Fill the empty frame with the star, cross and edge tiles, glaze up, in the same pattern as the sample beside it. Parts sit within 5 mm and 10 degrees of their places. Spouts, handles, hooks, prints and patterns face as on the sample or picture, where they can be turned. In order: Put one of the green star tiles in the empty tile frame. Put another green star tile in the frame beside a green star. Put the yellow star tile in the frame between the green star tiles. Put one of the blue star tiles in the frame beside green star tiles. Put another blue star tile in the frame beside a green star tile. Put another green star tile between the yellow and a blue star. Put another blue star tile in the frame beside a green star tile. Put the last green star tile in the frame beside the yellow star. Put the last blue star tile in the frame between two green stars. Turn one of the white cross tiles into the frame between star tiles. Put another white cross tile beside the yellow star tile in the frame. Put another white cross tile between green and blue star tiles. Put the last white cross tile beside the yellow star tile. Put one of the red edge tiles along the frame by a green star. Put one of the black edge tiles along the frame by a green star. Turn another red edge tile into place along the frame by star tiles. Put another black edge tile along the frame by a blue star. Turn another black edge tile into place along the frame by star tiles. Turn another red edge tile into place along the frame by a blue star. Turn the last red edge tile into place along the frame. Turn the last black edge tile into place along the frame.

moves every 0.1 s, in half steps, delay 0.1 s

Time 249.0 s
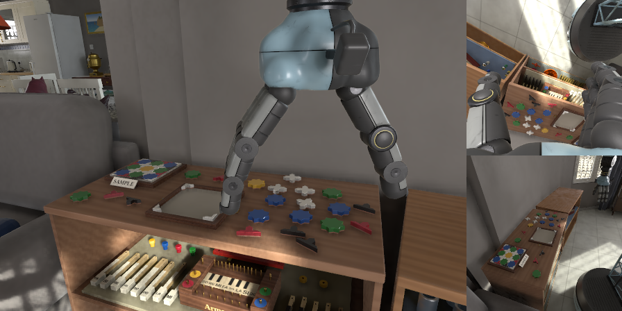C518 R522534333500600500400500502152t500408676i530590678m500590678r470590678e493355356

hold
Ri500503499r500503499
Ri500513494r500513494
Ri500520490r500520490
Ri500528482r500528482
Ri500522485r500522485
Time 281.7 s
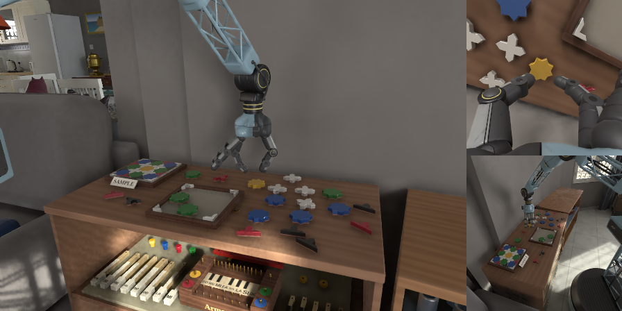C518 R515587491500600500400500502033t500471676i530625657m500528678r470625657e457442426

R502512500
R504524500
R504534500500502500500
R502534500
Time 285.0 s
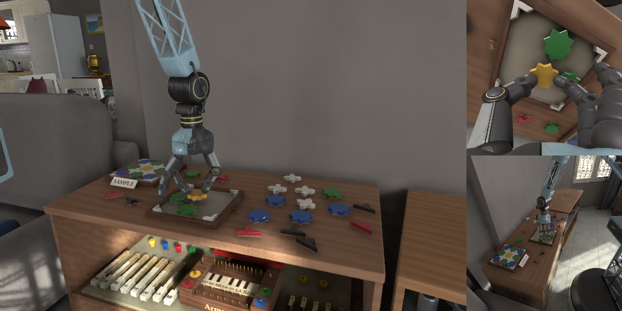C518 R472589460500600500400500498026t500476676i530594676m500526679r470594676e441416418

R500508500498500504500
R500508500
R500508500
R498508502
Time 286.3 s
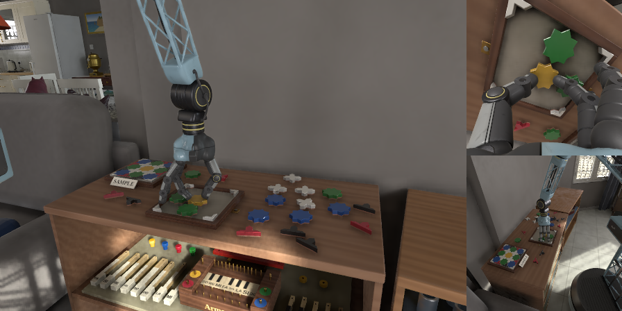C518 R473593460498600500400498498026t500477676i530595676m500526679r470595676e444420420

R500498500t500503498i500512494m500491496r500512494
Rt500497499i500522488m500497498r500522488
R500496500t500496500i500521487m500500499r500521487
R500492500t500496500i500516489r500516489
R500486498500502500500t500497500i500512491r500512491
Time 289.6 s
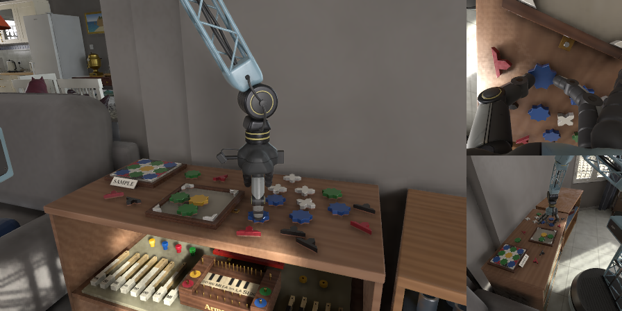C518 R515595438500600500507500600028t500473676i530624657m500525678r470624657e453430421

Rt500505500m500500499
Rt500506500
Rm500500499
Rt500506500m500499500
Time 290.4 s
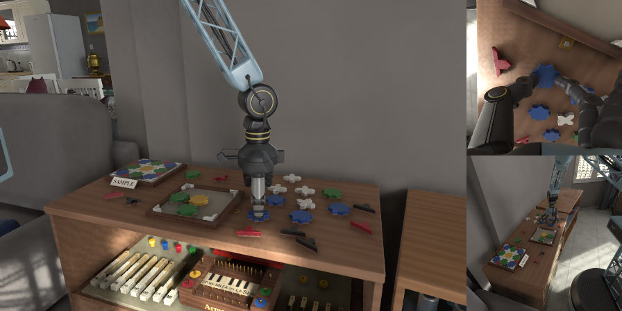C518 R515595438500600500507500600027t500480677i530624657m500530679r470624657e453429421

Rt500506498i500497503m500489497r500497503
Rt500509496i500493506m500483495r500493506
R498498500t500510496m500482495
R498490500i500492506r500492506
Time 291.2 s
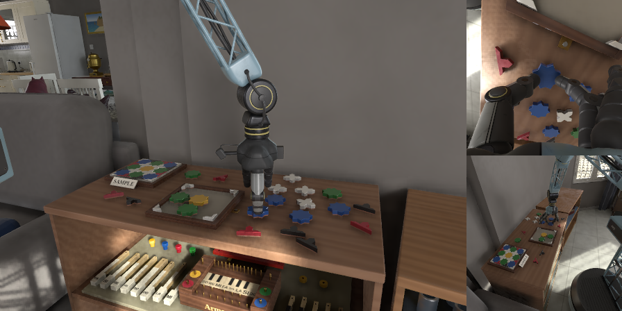C518 R513591439500600500507500600026t500480676i530612668m500530679r470612668e449424420

R421474513500496500500t500506498i500496503m500488497e442462508
R401488517500496500500t500507497i500494503m500487496r500494503e437466514
R389496519498496500500t500508497i500495503m500485496e437470514
R385498520498494500500t500509496i500497501m500484495r500494503e439472512
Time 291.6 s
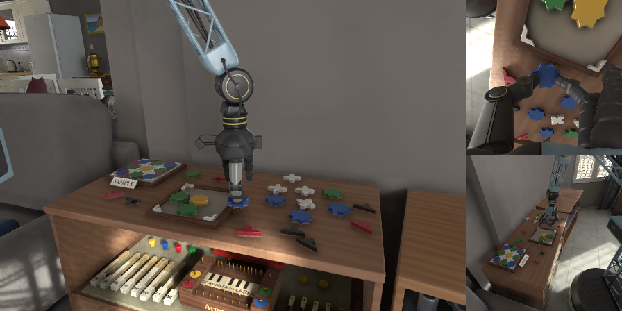C518 R496586442500600500505500600026t500480676i530604672m500530679r470604672e437417422

R383500522t500510496i500496502m500483495r500494503e437476512
R381502522500494500500i500496502r500493503e437478514
R385504520i500495502e439484514
R395506517500496502500i500496502e447488514
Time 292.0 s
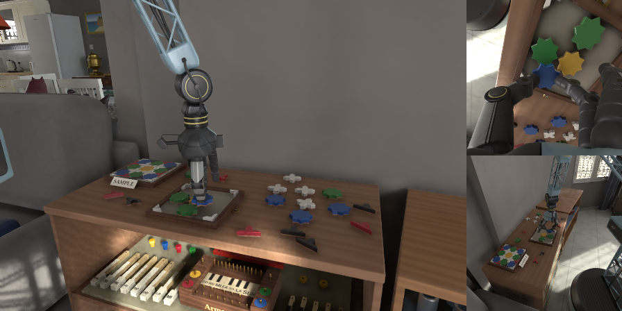C518 R471586447501600500500500600026t500480676i530600674m500530679r470597675e424412424

R407508516500496502500e455494513
R431510513i500497501e467498510
R456508509e480502507
R478504503500498502500e492502503
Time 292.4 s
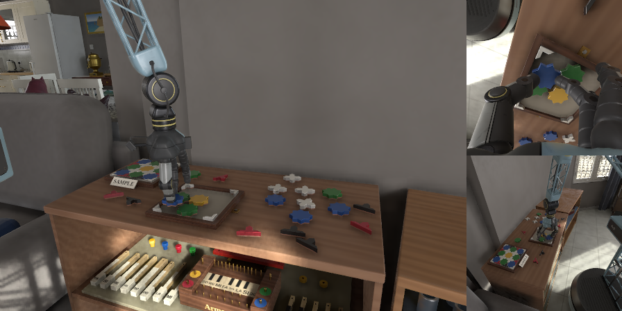C518 R454588450500600500498500600026t500480676i530596676m500530679r470595676e416412427

hold
hold
hold
R500502500
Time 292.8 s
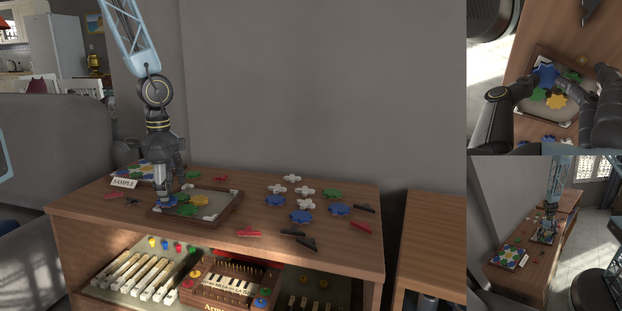C518 R452588450500600500498500600026t500480676i530595676m500530679r470595676e416412427

R498506500502502500500
R498508500
R500508498
R500510500502500500500
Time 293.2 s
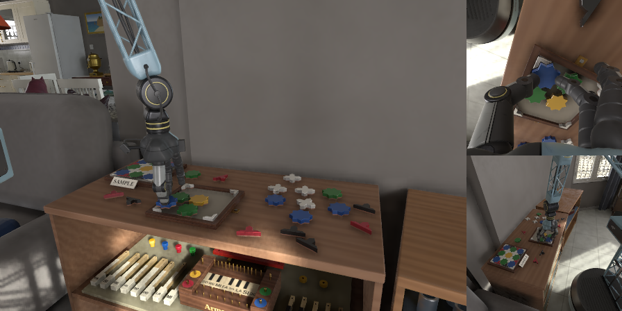C518 R452590450500600501498499600026t500480676i530595676m500530679r470595676e418412427

R500510500
R500510500
R500508500
R500508500
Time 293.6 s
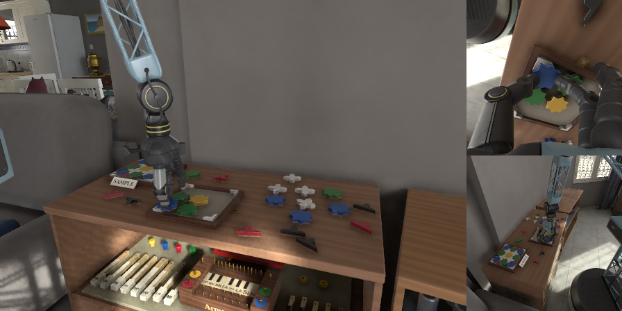C518 R452592450500600502498498600026t500480676i530595676m500530679r470595676e420414427

R500508500
R500508500
hold
hold
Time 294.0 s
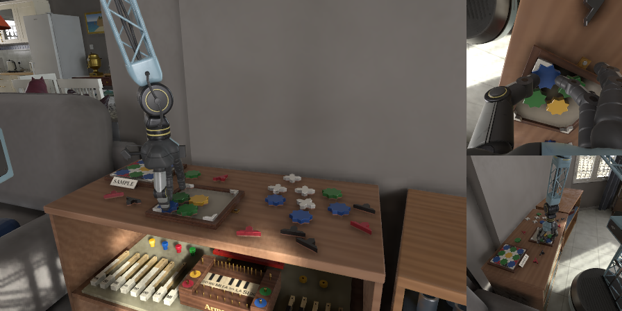C518 R452593450500600502499498600026t500480676i530595676m500530679r470595676e421415428

R500500500t500508497i500503499m500484495r500502499
R500496500t500499499i500514493m500491497r500513494
Rt500490500i500519489m500498499r500522487
Rt500487500i500521487m500501499r500521487
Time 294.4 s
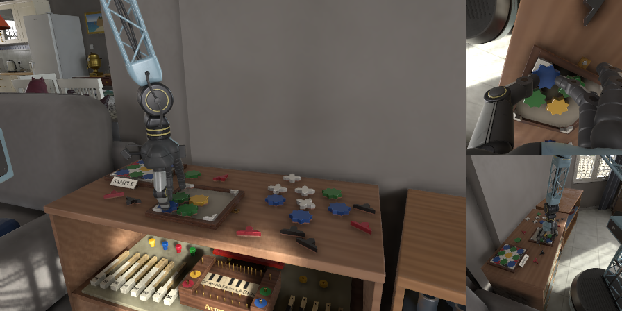C518 R452593450500600502498498600027t500478676i530606671m500529678r470606671e421414427

R500492498t500488500i500518487r500516489
R502484500i500513490m500502500r500511491
R514474497498502500500t500497500r500507494
R532466496498506500500t500502500m500498500
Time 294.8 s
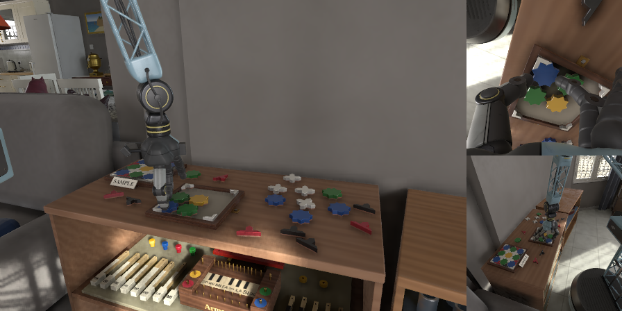C518 R454589450500600501500499600040t500467676i530624657m500531678r470624658e419412426

R560468492498512500500i500500499m500497499r500501499
R585474488498516500500t500505499i500497502m500493498r500497503
R605486483498518500500t500501500i500501500m500499500r500501500
R617492482498520500500t500503499i500500501m500496499r500499501
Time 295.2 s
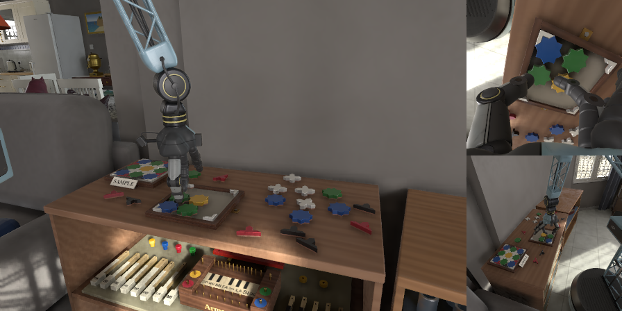C518 R469585448500600500509500600032t500470676i530623658m500526677r470624658e423412424

R621496482500522500500t500500501i500502499m500502501r500501499
R621498482500522500500m500501501r500501499e552530503
R621500482500522498500t500499500r500503497
R621500482500520498500
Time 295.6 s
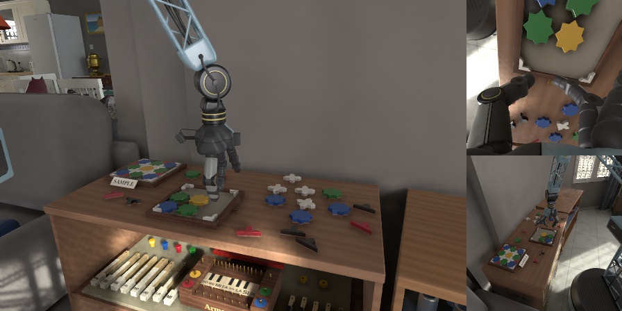C518 R494584444499600500525500597034t500470676i530625657m500527678r470622659e434418424

R621500482500520498500
R623500480500522500500r500504497
R619502482500522500500
R619504482502522498500r500502498e556550498
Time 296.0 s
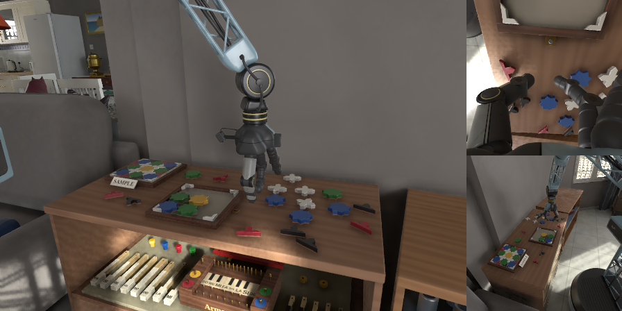C518 R520584440499600499539501592034t500470676i530625657m500528678r470624658e447427423

R609506485502520498500
R595510486500516498500
R571510489500512498500
R546508493502508498500
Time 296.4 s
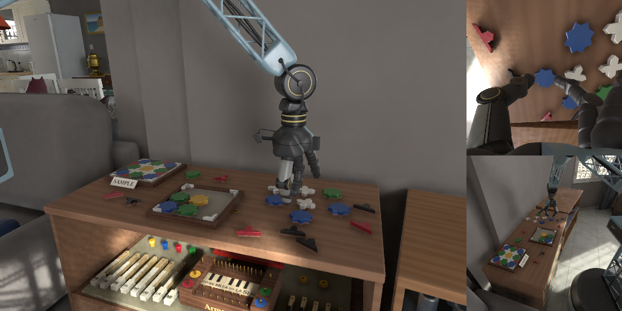C518 R540586436499600499550501586034t500470676i530625657m500528678r470625657e457437423

R522502499
hold
hold
hold
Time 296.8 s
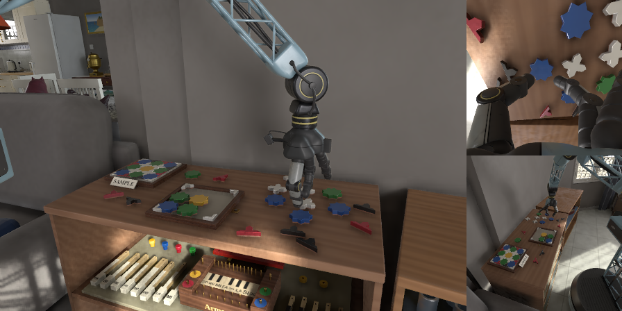C518 R542586436500600500552500586034t500470676i530625657m500528678r470625657e459438422

hold
hold
R500512498500502500500
R500524496
R500534498500504500500
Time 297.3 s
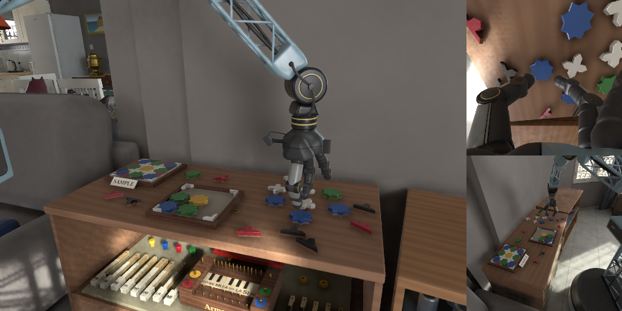C518 R542589436500600500552500585034t500470676i530625657m500528678r470625657e460439422

R500532500
R498528500
R498522498t500501500m500498500
R500512500t500504500m500495500
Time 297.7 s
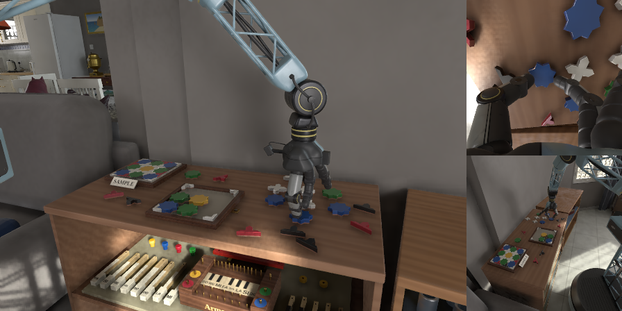C518 R542595436500600500554500584034t500470676i530625657m500527678r470625657e462443423

R500504500m500495500
Rt500504500m500495500
R500500500t500504500m500500499
Rt500505500m500500499
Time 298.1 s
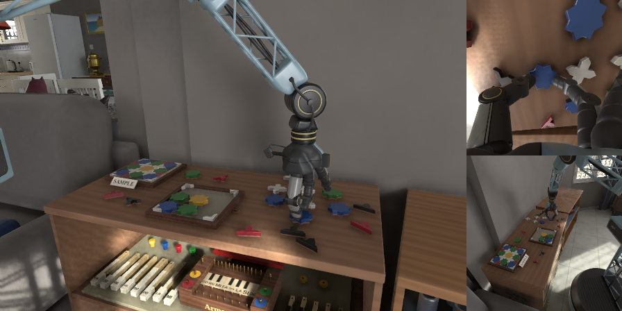C518 R542595436500600500554500584028t500474676i530625657m500525678r470625657e462443423

hold
Rt500505500
R500500500t500505500m500499500
Rt500505500m500499500
Rt500506500
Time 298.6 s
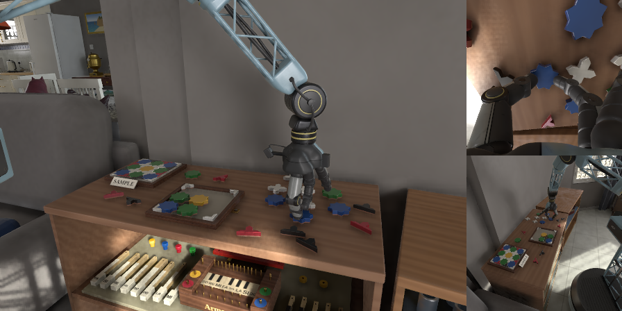C518 R542595436500600500554500584027t500477676i530625657m500528679r470625657e462444423

Rt500503499m500495499
Rt500505498i500497502m500489497r500495504
Rt500508496i500493506m500484495r500493506
R500500500i500492507r500493506
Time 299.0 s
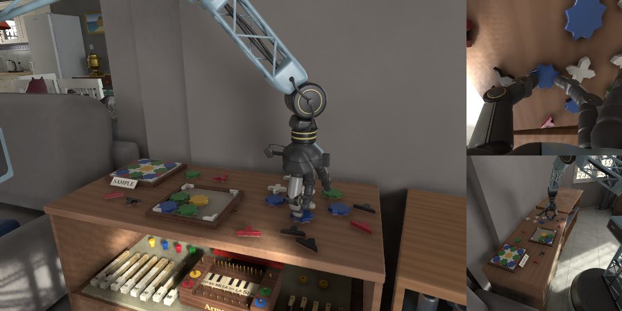C518 R542595436500600500553500584027t500478676i530622660m500528679r470621660e462443423

R500490500i500492506m500484495r500492506
R498478500t500506498i500492506m500488497r500492506
R486464501t500504499i500492505m500492498r500492506
R468460500500502500500i500493505r500492505e466464506
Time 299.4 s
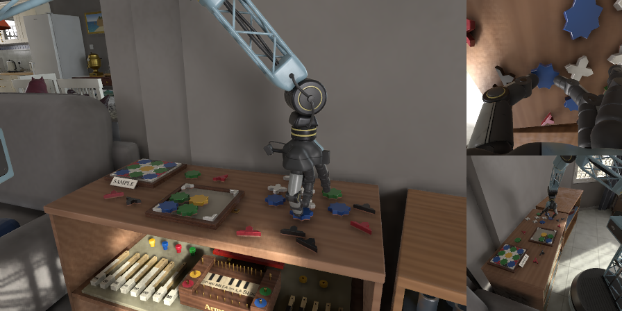C518 R541590436500600500554500584027t500478676i530611668m500528679r470611668e460440423

R442464504498506500500i500494504m500491497r500494504
R418474505498508500500t500505498i500494504m500490497r500495503
R400486507500510500500t500506497m500489496r500494503
R388494505500510502500t500508497i500496502m500487496r500494503
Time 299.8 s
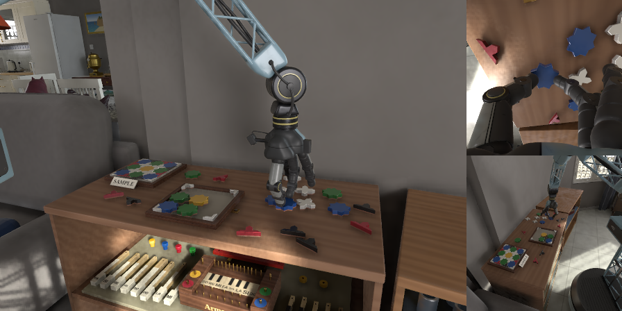C518 R526586437501600500558499582027t500477676i530605672m500527679r470605671e449430425

R384498506498510502500i500496502m500486496r500494503
R384500508498510502500t500510497i500496502m500485495r500493503e435464514
R384502508500512502500i500496502r500494503e435468514
R384504506500512502500i500496502
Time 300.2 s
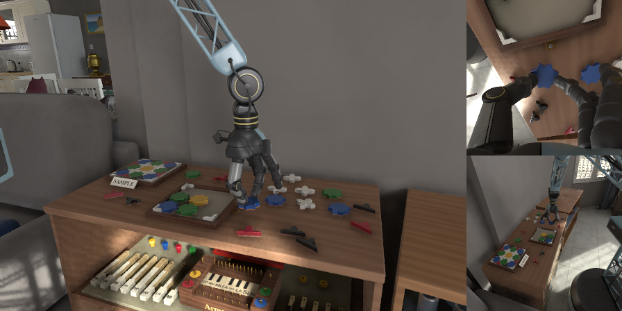C518 R499586438500600500565500576027t500477676i530600674m500527679r470596675e436422427

R394506507500510500500i500496502r500498501
R406510504498508500500
R432510505
R456508503500504502500
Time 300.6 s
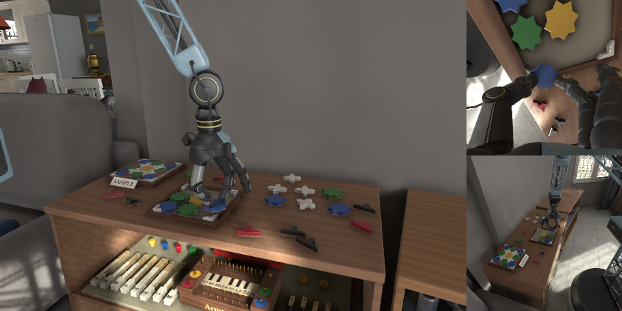C518 R483588440501600500569500573027t500477676i530597676m500527679r470595676e426418428

R480504501500502502500
hold
hold
hold
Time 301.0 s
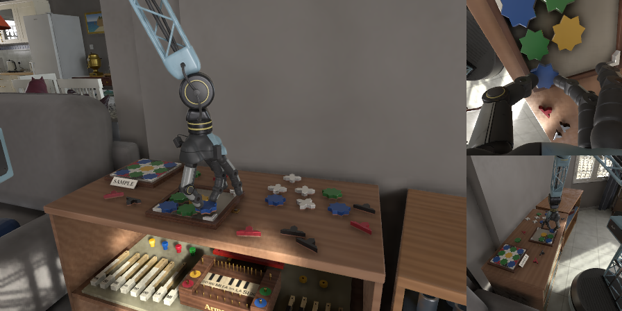C518 R480588440500600500569500572027t500477676i530597676m500527679r470595676e426417428

R500500498
R500504500502500500500
R502506500502502498500
R504508498502502498500
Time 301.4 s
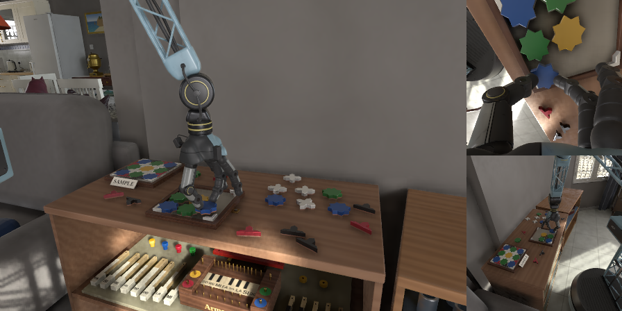C518 R481589440500600501570499572027t500477676i530597676m500527679r470595676e427418428

R500510500
R500510500
R500510500
R500510500
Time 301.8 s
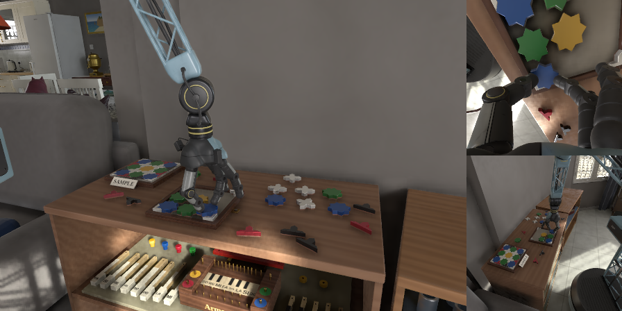C518 R481591440501600501570499572027t500477676i530597676m500527679r470595676e429419428

R500510500
R500508500
R500508500
hold
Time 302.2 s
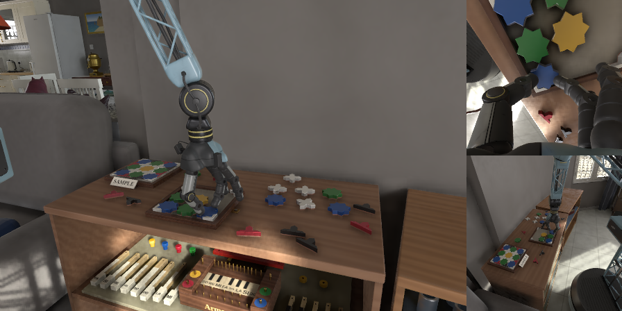C518 R481593440501600501570499572027t500477676i530597676m500527679r470595676e430420428

hold
R500500500t500509497i500499500
R500498500t500505498i500506497m500489497r500507496
Rt500497499i500517490m500496498r500517491
R500496500t500492500i500520488m500501500r500523487
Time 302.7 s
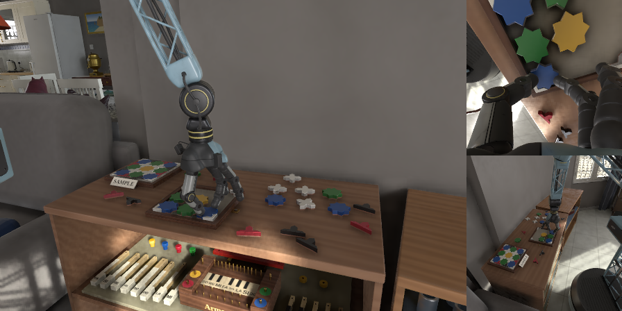C518 R481593440501600501570499572027t500477676i530603673m500527678r470601673e430420428

R500492500t500492500i500516489m500502500r500520487
R502484500t500493500i500513489m500503500r500515489
R514472505500504500500t500497500i500510492
R533464510498510500500t500501500m500499500e476496508
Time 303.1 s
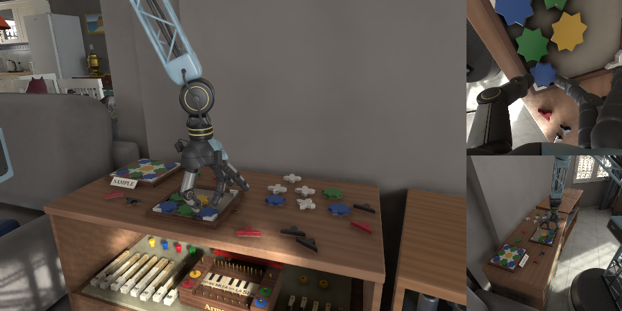C518 R482590440501600501571499571036t500469676i530622659m500528678r470623658e428418428

R559468518498518502500t500501500m500499500r500502498e485514519
R584478526498524502500e502532526
R606486533500530502500e520548529
R619490538500534500500e532558530
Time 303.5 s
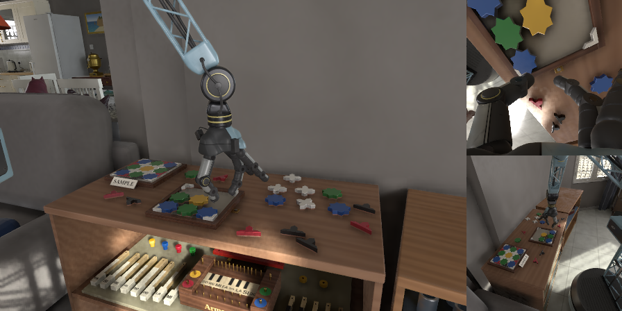C518 R498585445500600500581500558034t500470676i530624657m500528678r470623659e428424432

R623496540500536500500e542566527
R625500540500538498500e548572523
R625502538502538498500e553576517
R623500538502536498500e557576512
